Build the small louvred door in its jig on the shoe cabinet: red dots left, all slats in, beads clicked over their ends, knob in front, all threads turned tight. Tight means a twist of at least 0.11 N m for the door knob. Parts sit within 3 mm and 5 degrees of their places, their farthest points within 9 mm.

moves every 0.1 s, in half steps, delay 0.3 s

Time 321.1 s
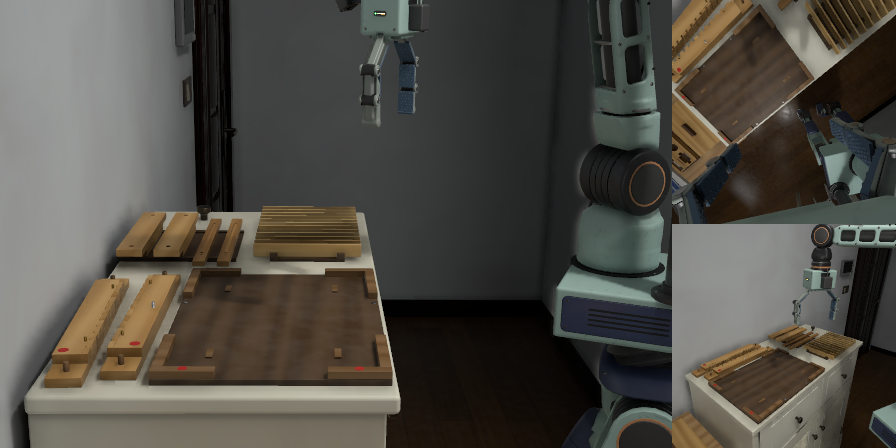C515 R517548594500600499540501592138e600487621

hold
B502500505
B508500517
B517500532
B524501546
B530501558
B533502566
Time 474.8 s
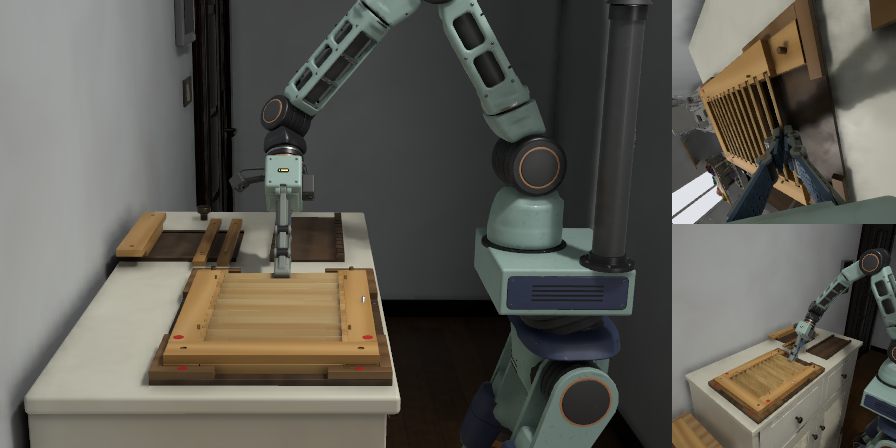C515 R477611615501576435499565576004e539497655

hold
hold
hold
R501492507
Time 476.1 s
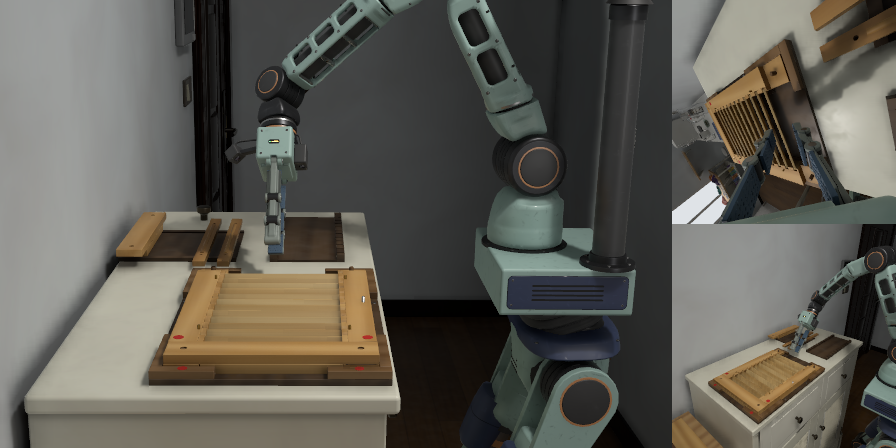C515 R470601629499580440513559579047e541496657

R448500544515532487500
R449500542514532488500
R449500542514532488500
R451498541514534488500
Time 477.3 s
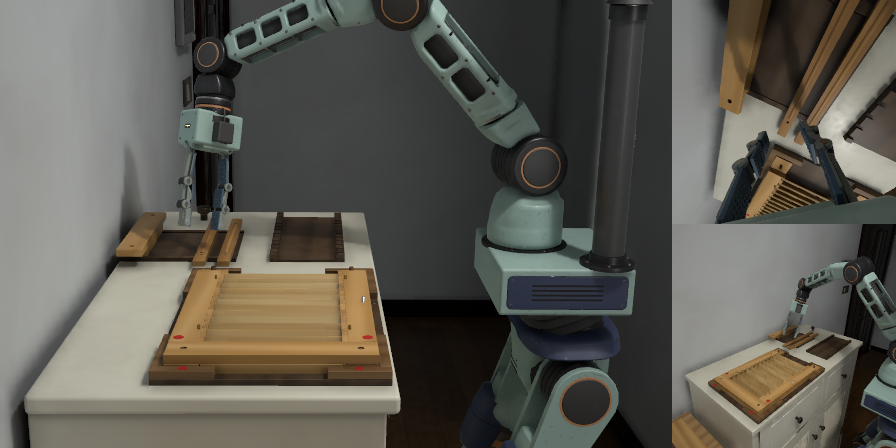C515 R436600658490596472580524554054e522509651

R448498544513536500500
R448500544511536501500
R451500538510534502500
R454502538510532502500
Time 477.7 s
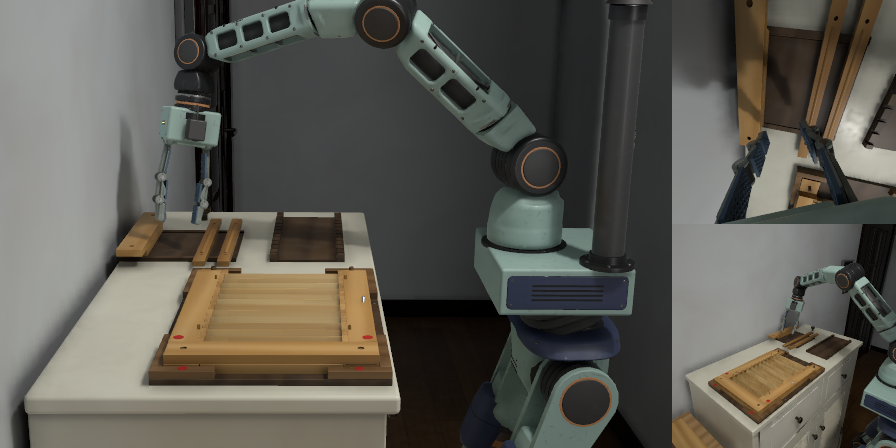C515 R425600667487598484593518533054e515517651

R462508532508526504500
R468512524505522503500
R477512516504514502500
R488514510503506503500
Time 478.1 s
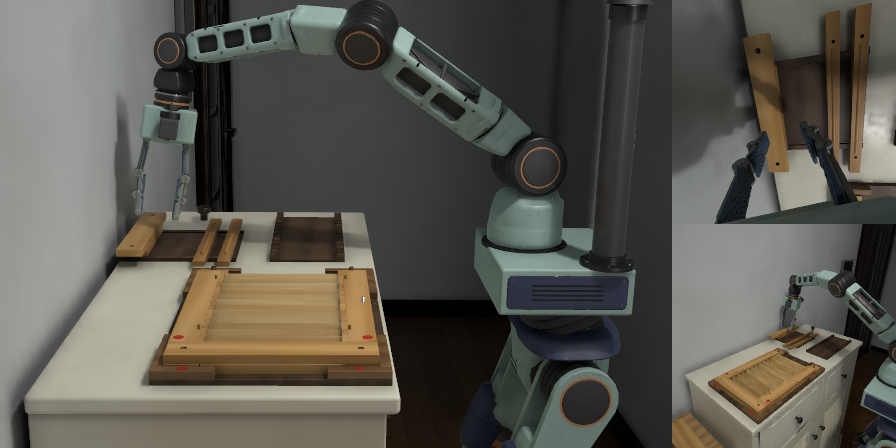C515 R415600676484599495598517510054e508525652

R495510504501502502500
hold
hold
hold
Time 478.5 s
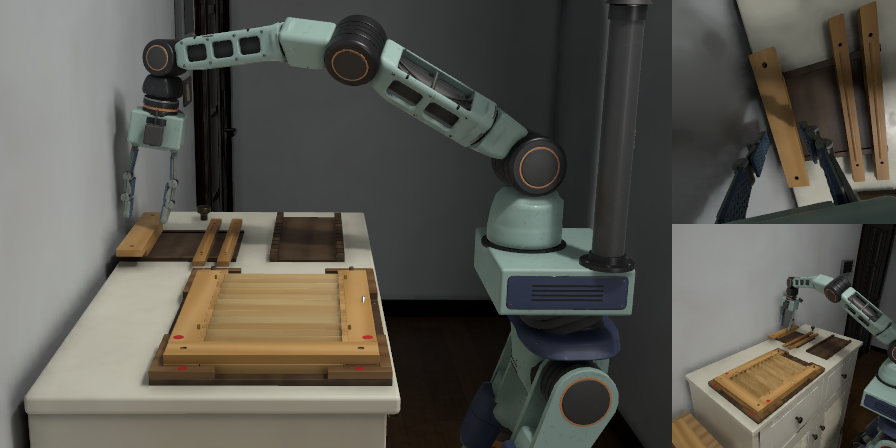C515 R410603679482598499598518501054e506529652

hold
hold
R497508500e496508493
R497516500
R496524498
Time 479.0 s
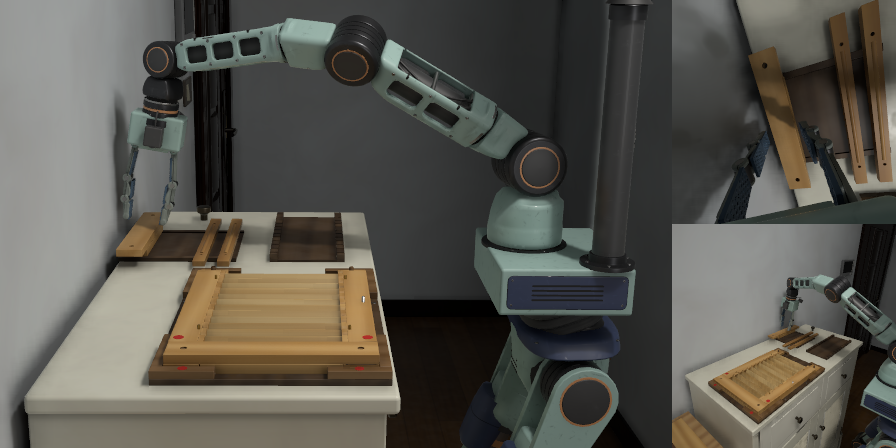C515 R410603679482598499598518501054e506529652

R496526501
R496522501
R496514501
R500506500
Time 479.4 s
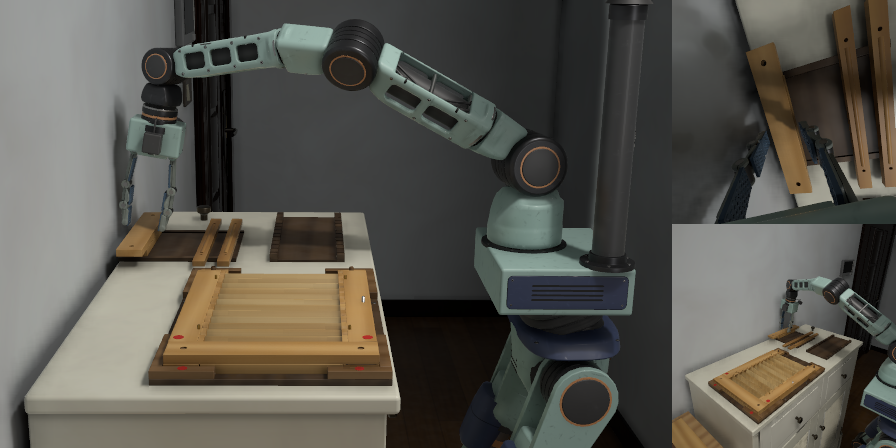C515 R409608679482598499598518501054e504531651

hold
R500500500
R500500500500500500478
hold
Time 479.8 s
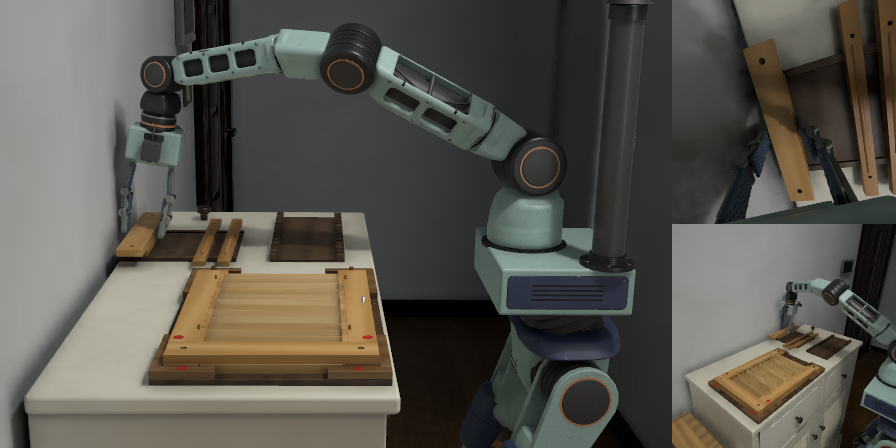C515 R409609679482598499598518501054e504532651

hold
hold
hold
hold
hold
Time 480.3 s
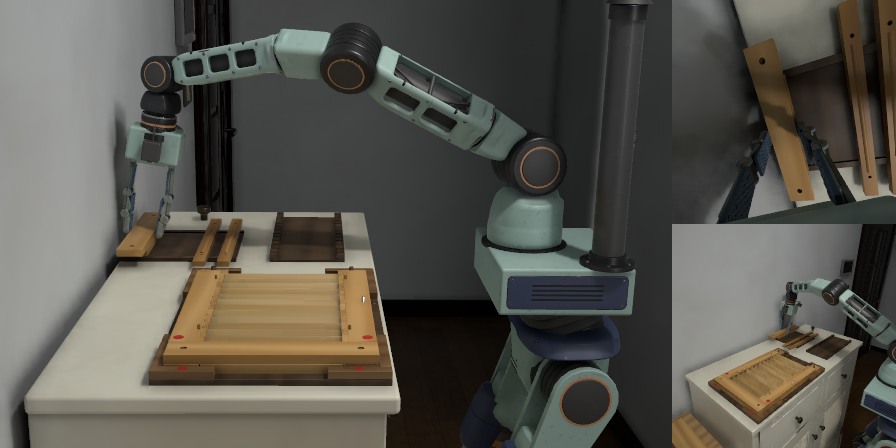C515 R409610679482598499598518501045e504532651

hold
R501490502
R504476502
R510456499
R515442496500496500500
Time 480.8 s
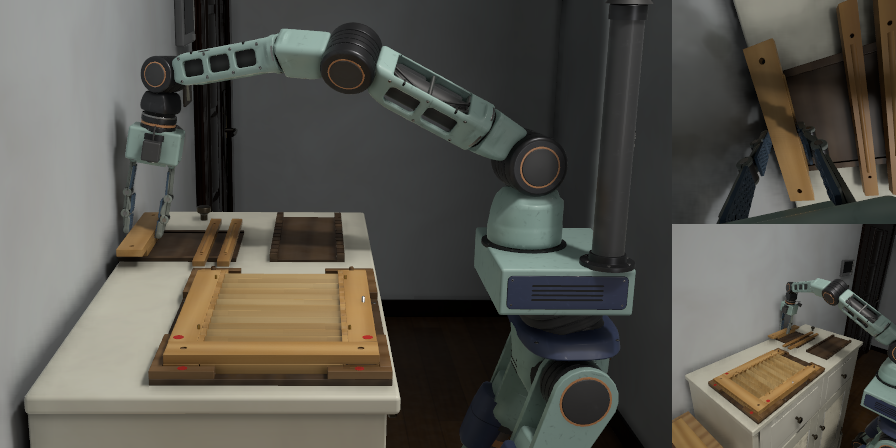C515 R409609679482598499598518501045e504531651

R524448485502488499500
R535462473502480499500
R545478463503472497500
R549486459505468496500
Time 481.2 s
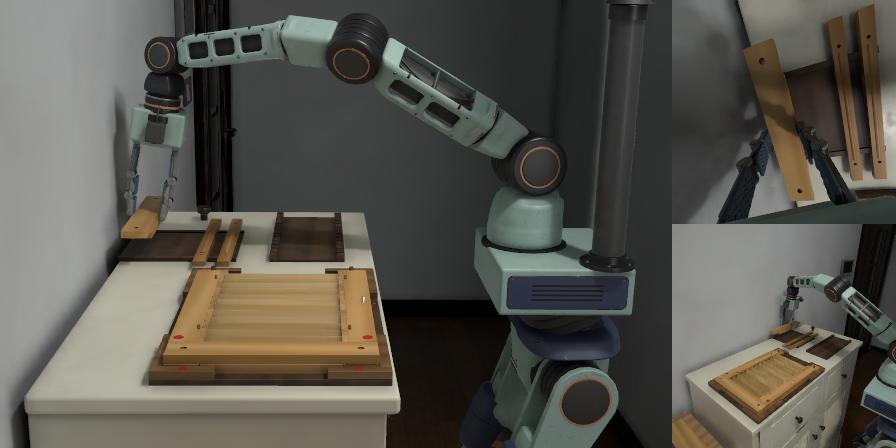C515 R413599678482598499598518505045e508526650

R551494458505466496500
R551498455503464495500
R552500454503464495500
R551500455503466495500
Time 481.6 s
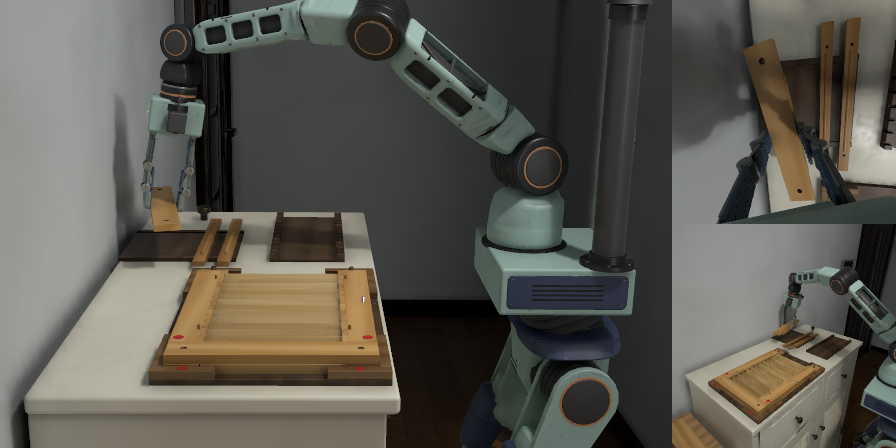C515 R423595669484599498595516528045e517515645

R552498456502466496500
R552498456502464496500
R551498455503464497500
R551498455502464496500
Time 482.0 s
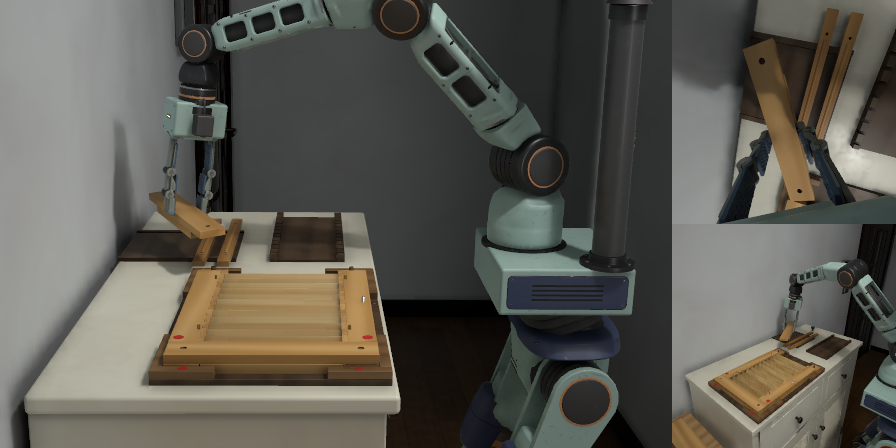C515 R435595659487599496584513553045e526507642

R551498455502466496500
R549500456502466496500
R551500455502464496500
R551498455500464497500e536480496
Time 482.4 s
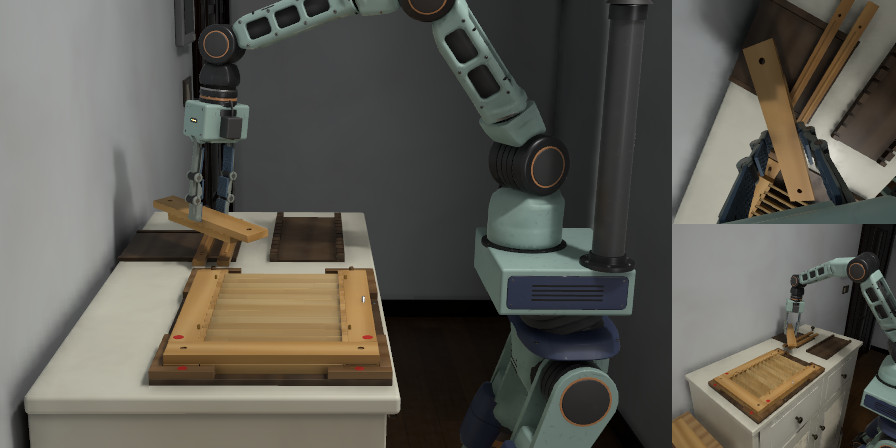C515 R446595649490599495566510574045e536501641

R549498456500464497500
R549498456500466497500
R552500456500466497500
R552500456500466497500
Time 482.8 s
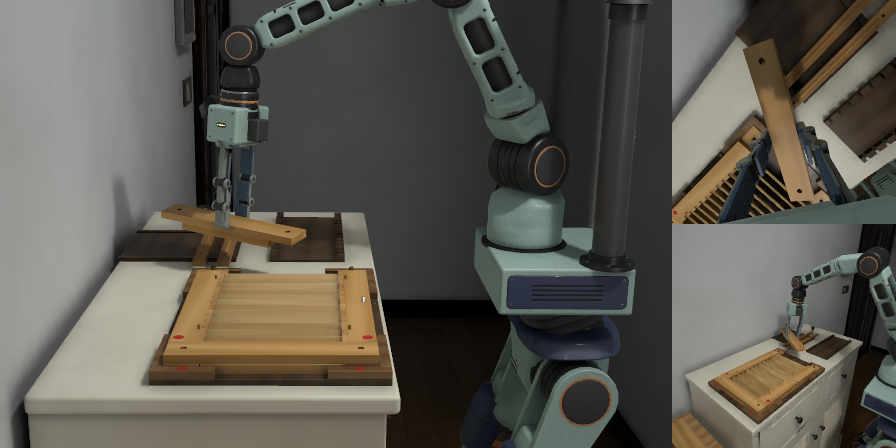C515 R457595640493600494543508590045e544496640

R549500456500466497500
R548502457497466497500
R540508464497470497500
R531514472499478498500
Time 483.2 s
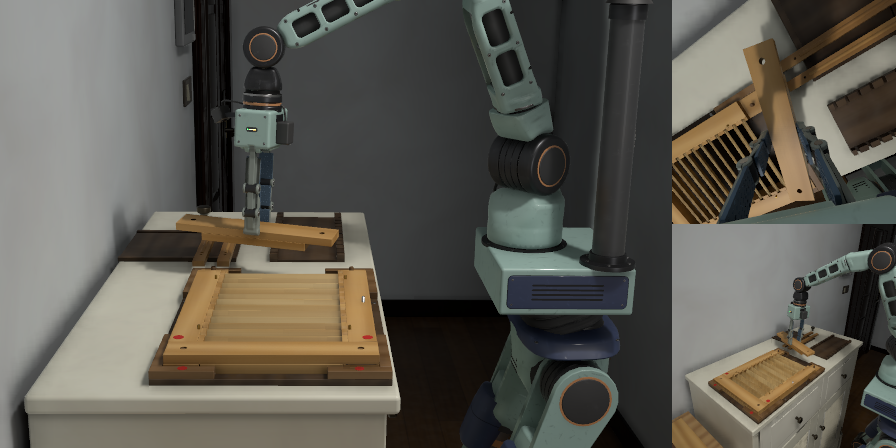C515 R468595630496600494519507598045e552493642

R522524479499486498500
R514532488500492500500
R506530498500496500500
R500520500
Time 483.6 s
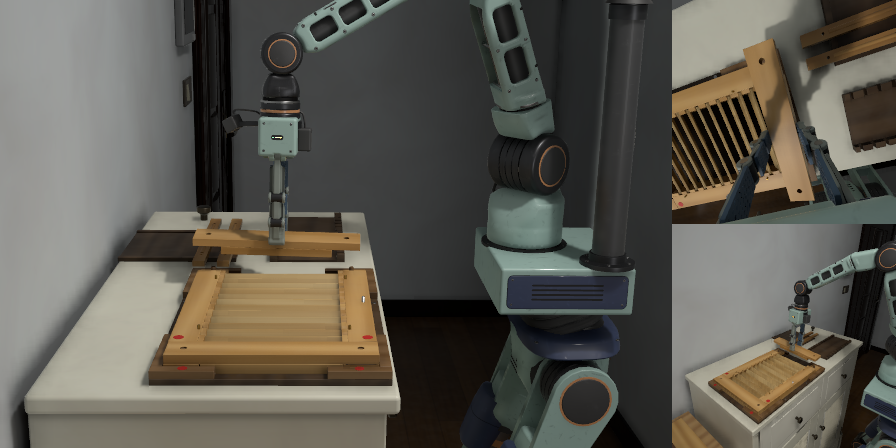C515 R476599623498600492501508600045e555492642

R498510501
R500504500
hold
hold
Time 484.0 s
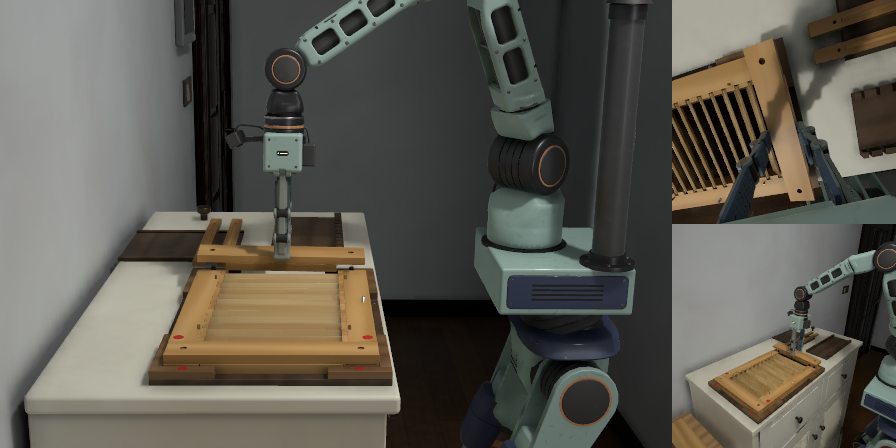C515 R476604623498600492499508600045e553492641

R502502499
R502506496
R500508497
R500508500
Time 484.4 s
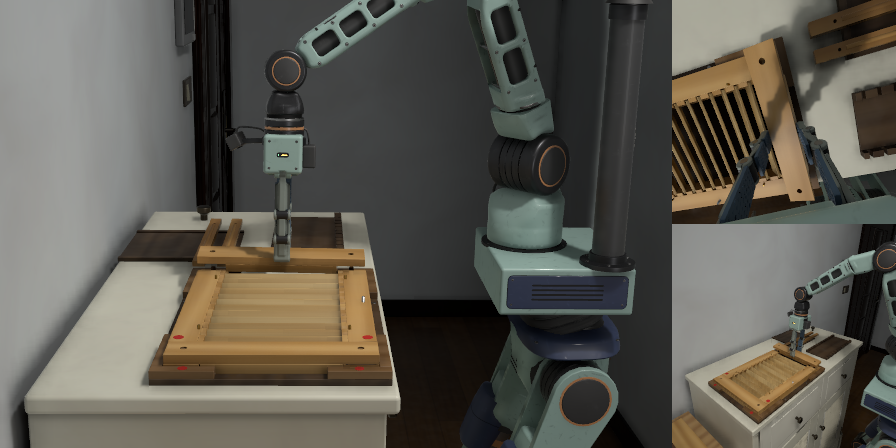C515 R477604623498600492499508600045e553492641

R502504499
hold
R502500499
R500502500
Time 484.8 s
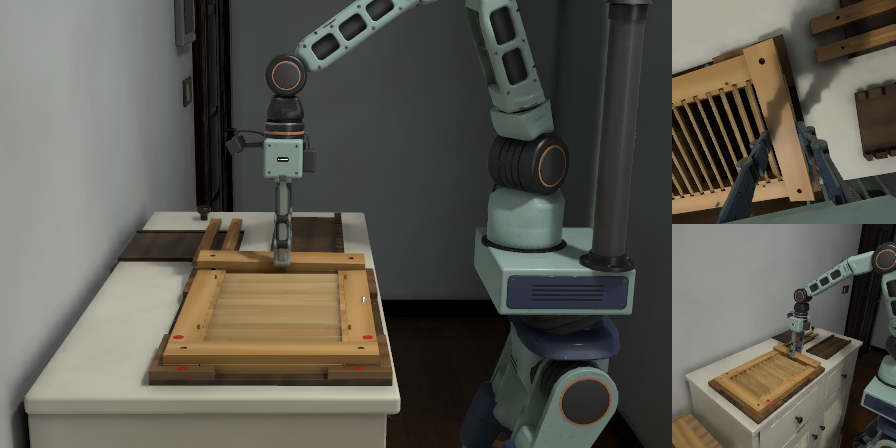C515 R477606622498600492499508600045e553493641

R500502500497500500500
R500502497494500499500
R500502500489500499500
R500502503483500498500
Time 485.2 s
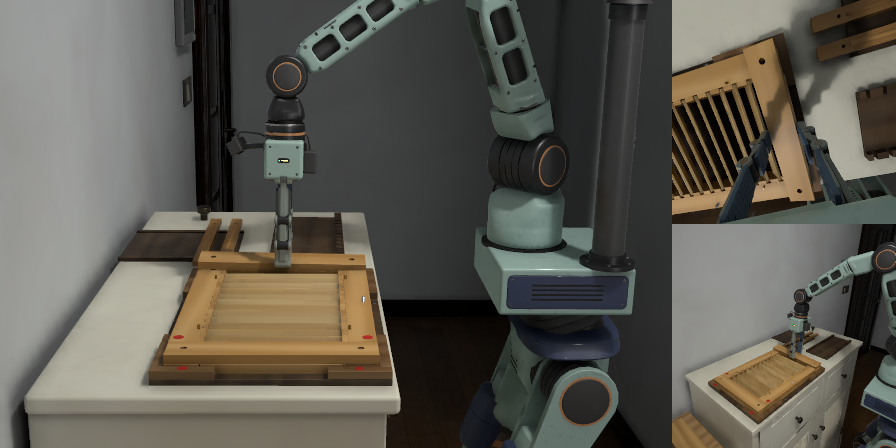C515 R477606622498600491499509600045e552493641

R500504503486500499500
R500506500
R500506500502500499500
R500506500
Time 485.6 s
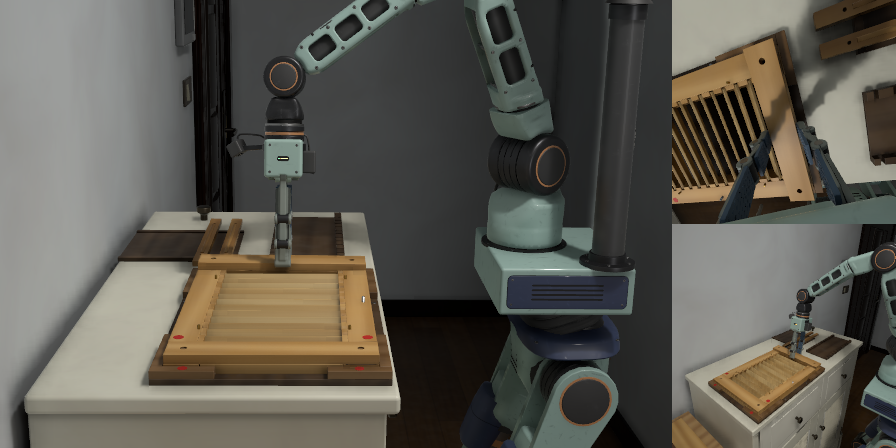C515 R477607623499598481499519598045e551493644

R500506500
hold
hold
R500504500
R500502500500500500510
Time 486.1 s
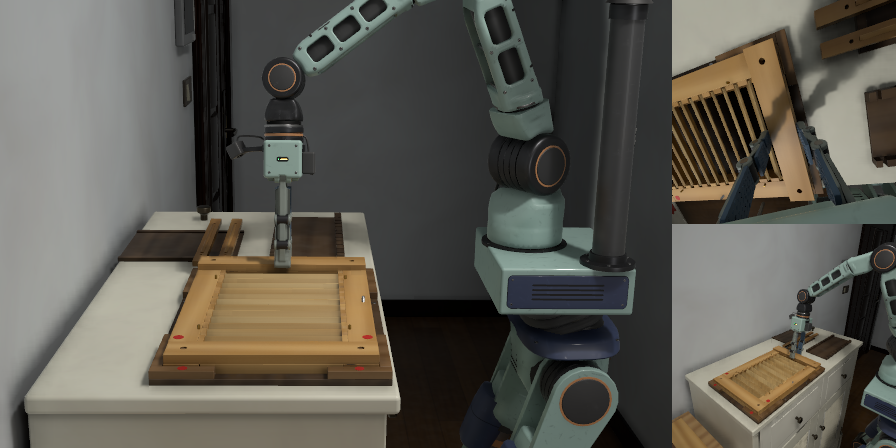C515 R477607623500598481499519598045e551493643

R500502500500500500506
hold
hold
hold
hold
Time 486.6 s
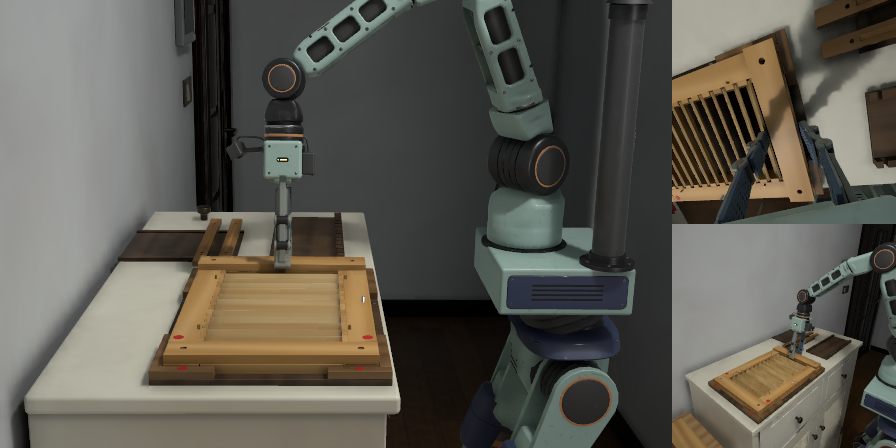C515 R477607623500598481499519598051e551493644

R499484506
R502468506503500500500
R517472502513500500500
R532484494523500499462
R532498492523500499500
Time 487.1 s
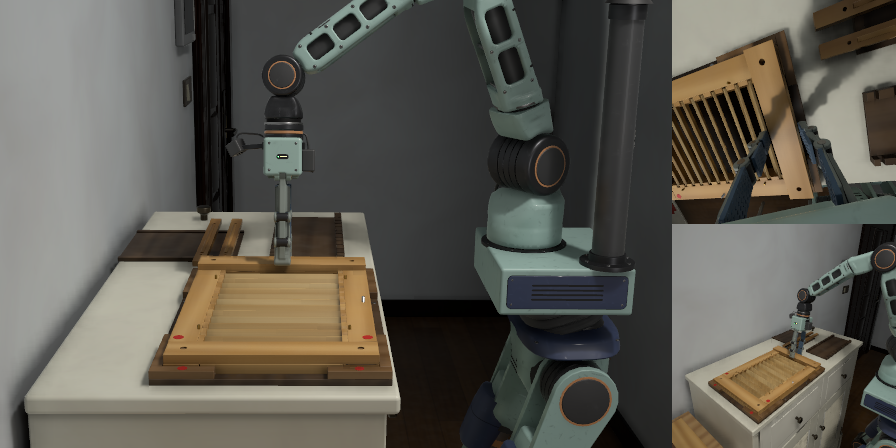C515 R477604623499598482499518598051e553492644

R526508494518500500500
R514514498511500501500
R506518498
R502520499
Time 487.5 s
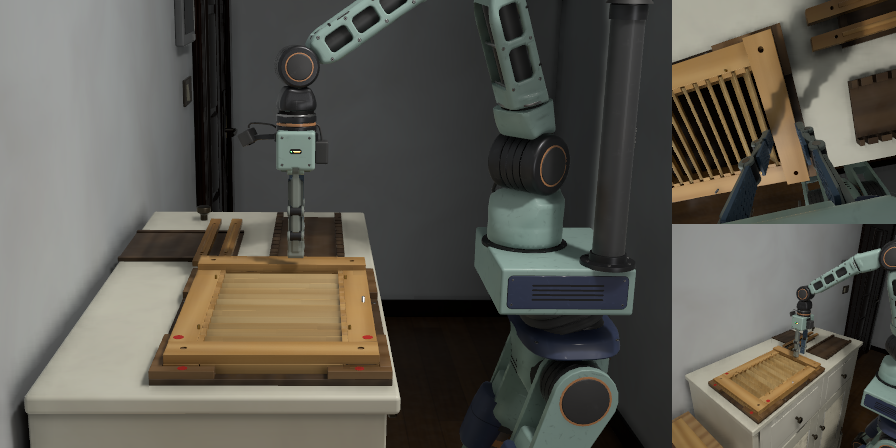C515 R483603622499600497499503600028e558491643

R500522500
R500526500
R500530500
R500528500
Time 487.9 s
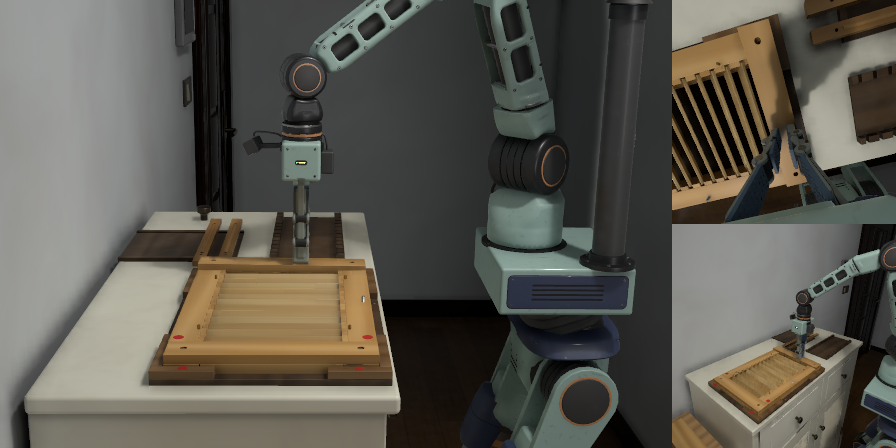C515 R484606622499600499499501600013e557491642

R500532500
hold
hold
R500522500
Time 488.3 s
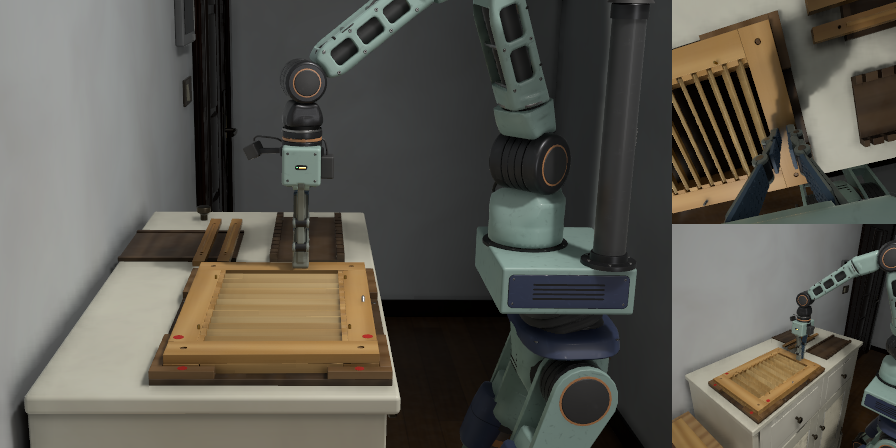C515 R484608622499600499499501600013e556492641

R500508500
R500486503
R496464508500496500516
R490458516500488500500
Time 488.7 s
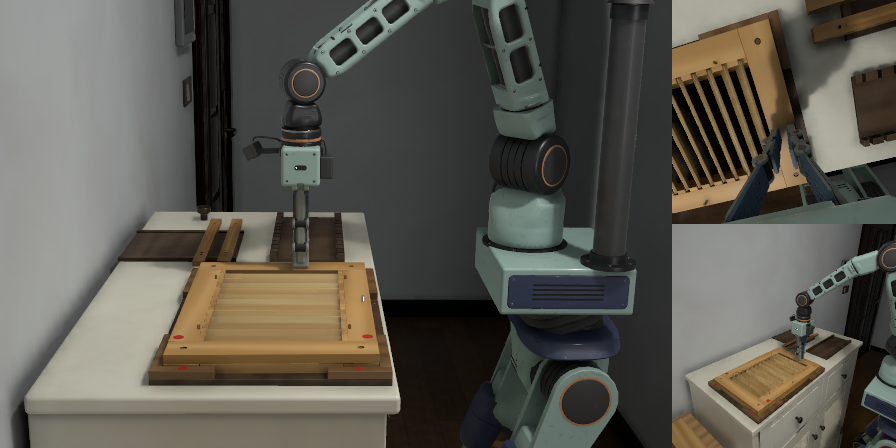C515 R484608622500600499499501600013e556492641

R483470527500480500500
R478484539500472500500
R474492547500466500500
R474498550500464500500
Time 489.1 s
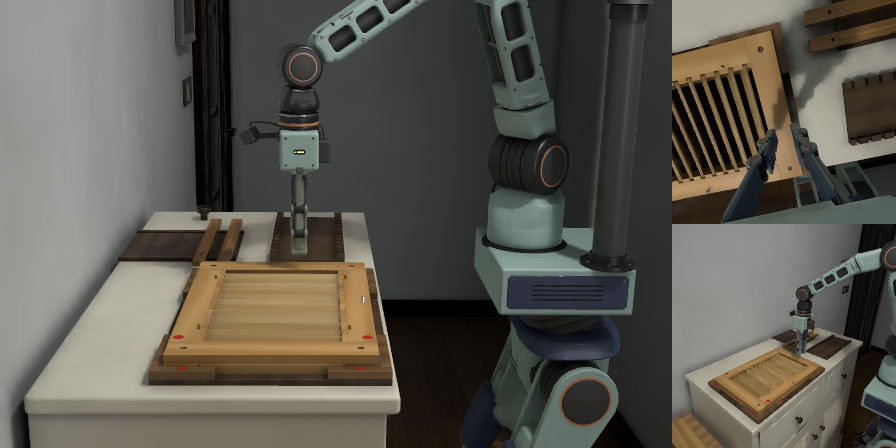C515 R482600625500600499490501600029e558491644

R471500550500464500500
R471500550500464500500e482508500
R471502550501464502500
R471502550501464502500
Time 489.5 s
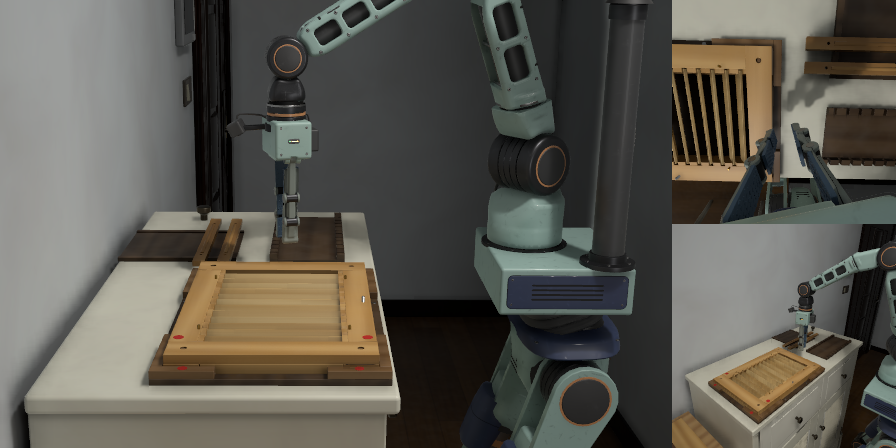C515 R476599636500600499464501593029e554491646

R471500553500464500500
R471500550500464500500
R471500550501462502500
R473500549501462502500
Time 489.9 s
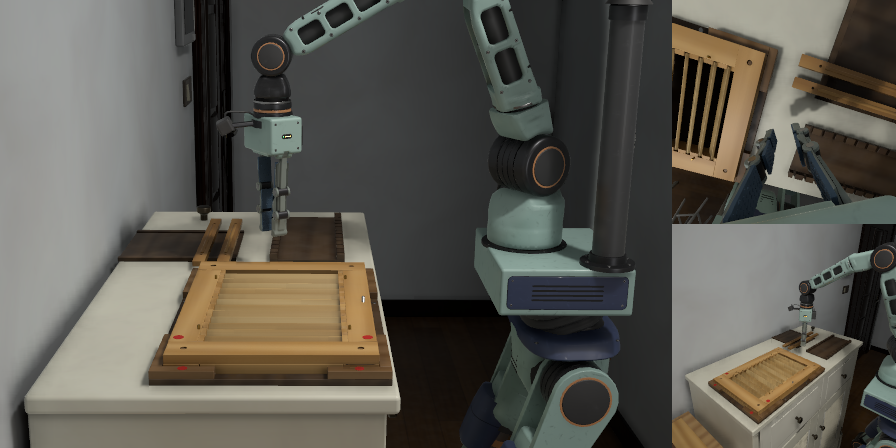C515 R470599647500600499440501580029e549493647

R473502551500464500500
R471502550500464500500
R471500550501464502500
R471500550501464502500
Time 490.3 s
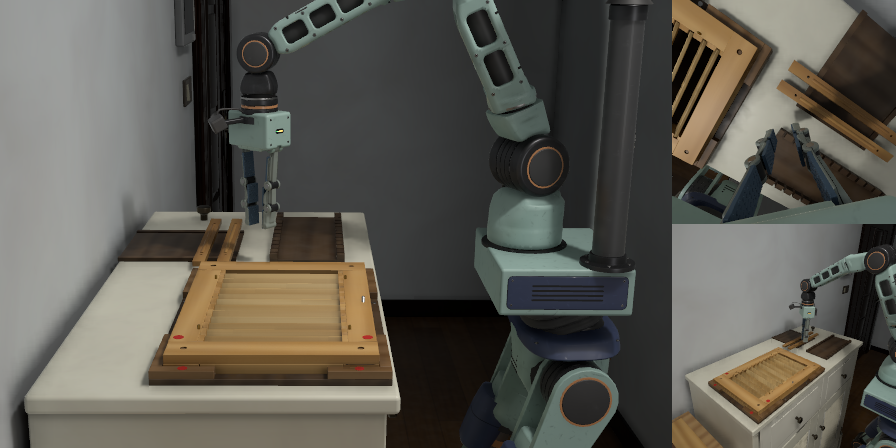C515 R463599658500600499420500560029e543495650

R473502551500464500500
R471502550500462500500
R471502550501462502500
R474504547501466502500
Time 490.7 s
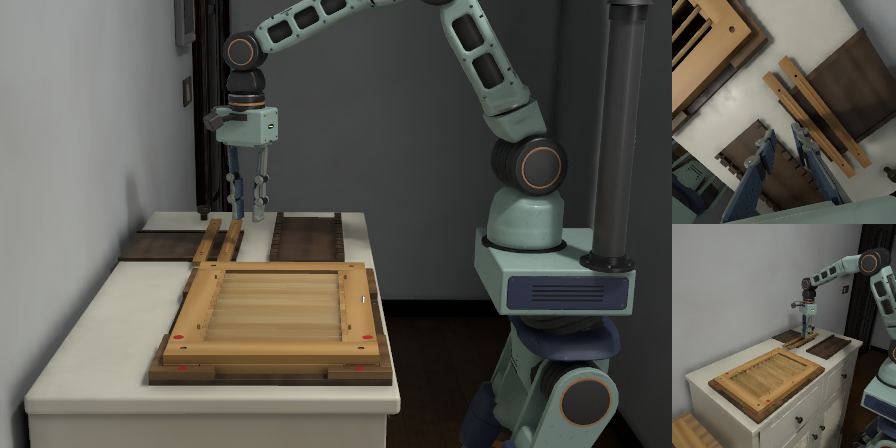C515 R457599670500600499407500536029e537498654

R476510546500468500500
R480518538500474500500
R483524527501480502500
R492524515501488502500
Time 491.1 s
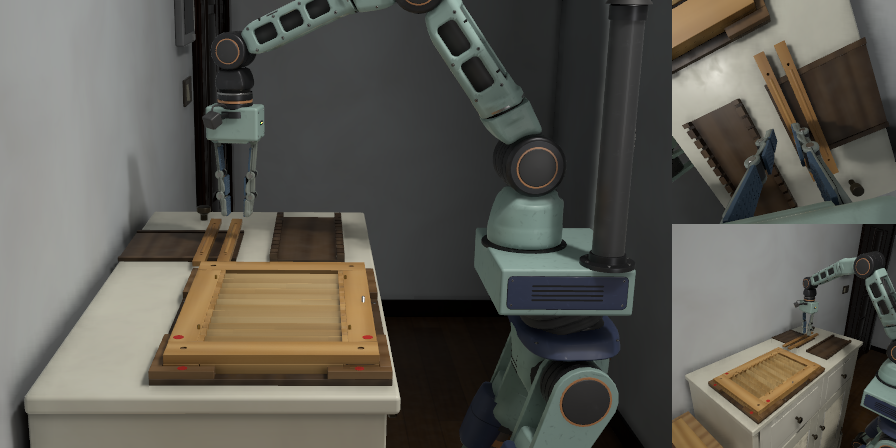C515 R451600680500600499400500509029e531502660

R497518505
R498512501500498500500
hold
hold
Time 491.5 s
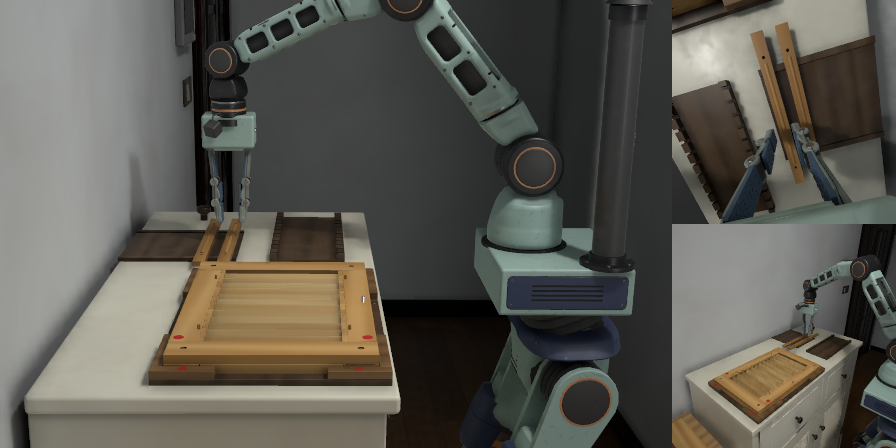C515 R449605684500600500400500500029e528504662

hold
R500508500
R500516500
R500526500e492506494
R500532500
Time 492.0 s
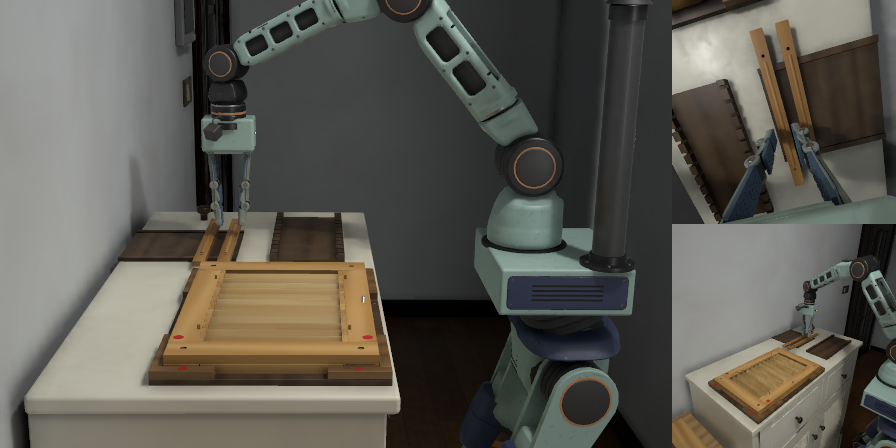C515 R449606684500600500400499499029e527505662

R500528497
R500516500
R500506500
hold
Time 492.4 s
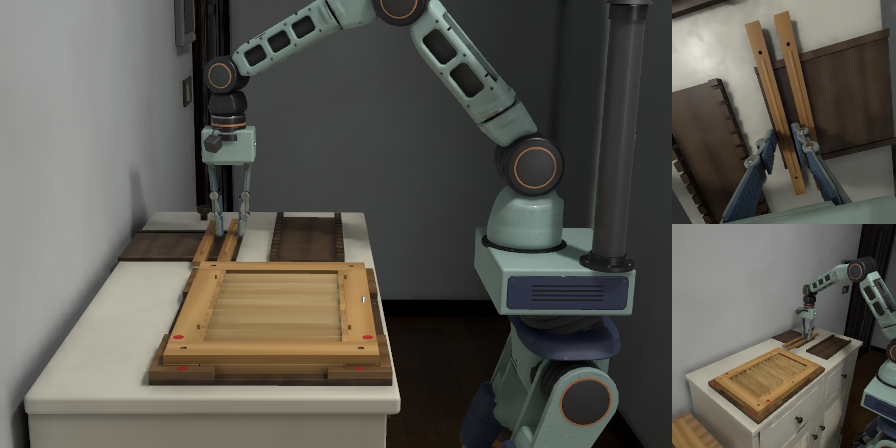C515 R449612684500600500400500499029e525506661

R500500500
R500500500500500500480
hold
hold
hold
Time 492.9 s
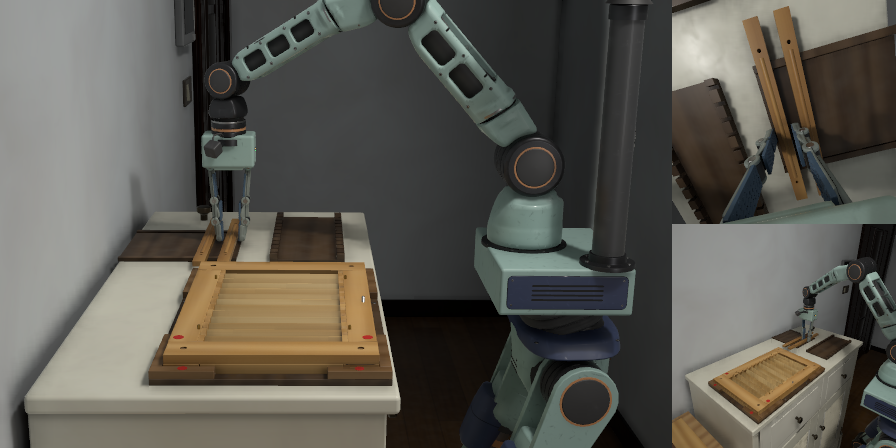C515 R449613684500600500400500499029e525507661

hold
hold
hold
hold
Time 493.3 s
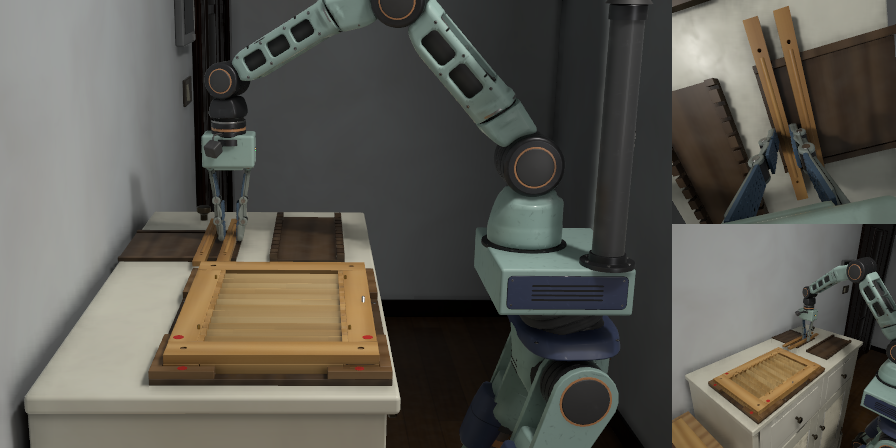C515 R449613684500600500400500499020e525507661

R500490500
R500476500
R503456497
R505444491
R515448472
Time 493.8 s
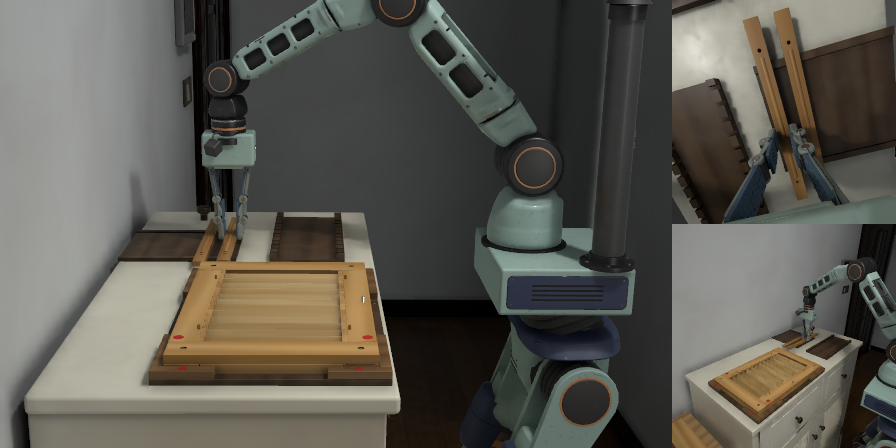C515 R449611684500600500400500499020e525506661

R526460450
R538476427
R545490413
R547500409
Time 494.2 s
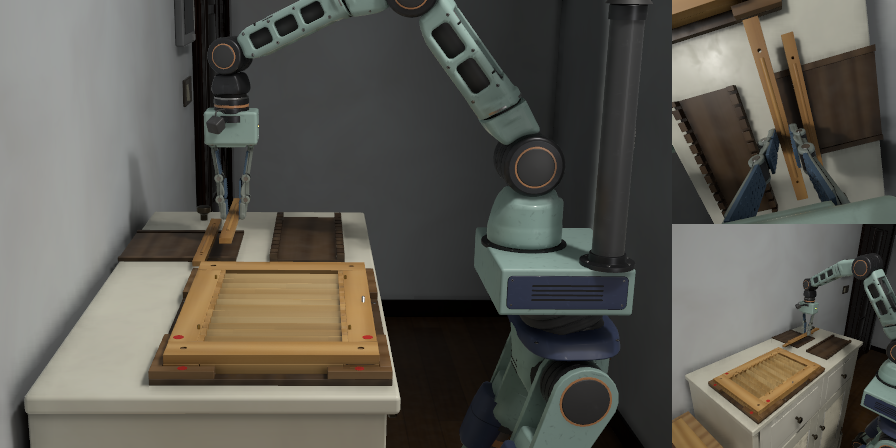C515 R452600678499600500400499499020e532501659

R547500409
R546500412
R547500409
R545500408
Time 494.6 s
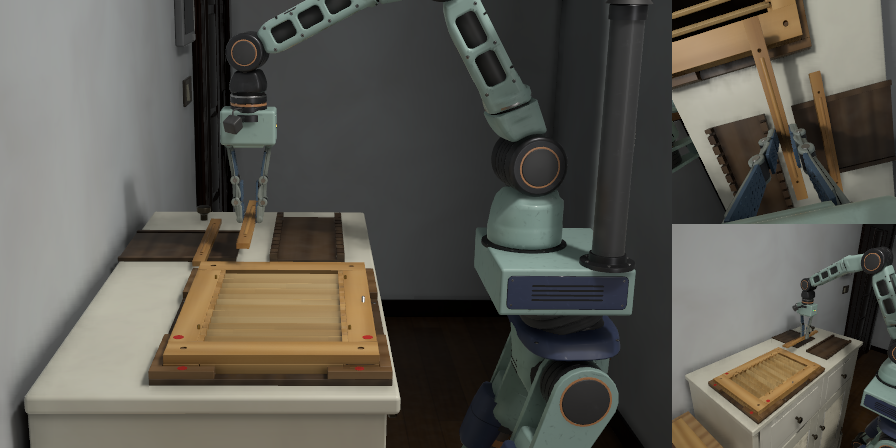C515 R462599659499600500400499499020e543495653

R547500409
R547500409
R547498409
R547500409
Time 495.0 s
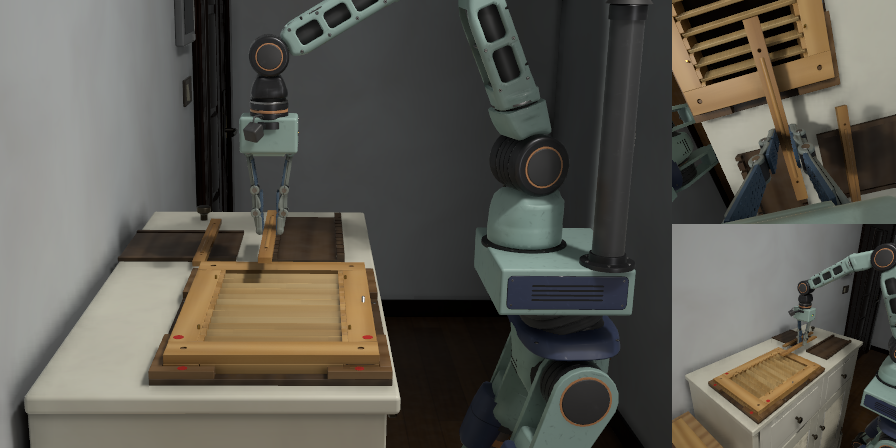C515 R473599639499600500400499499020e551492650

R547500409
R548500408
R547500409
R547500409
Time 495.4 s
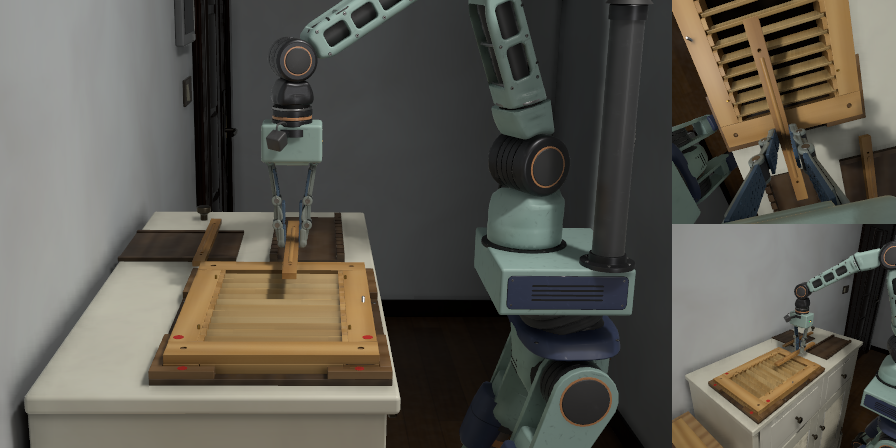C515 R483599618500600500400500499020e556491647

R545500410
R543500414e508502472
R541502421
R534508438
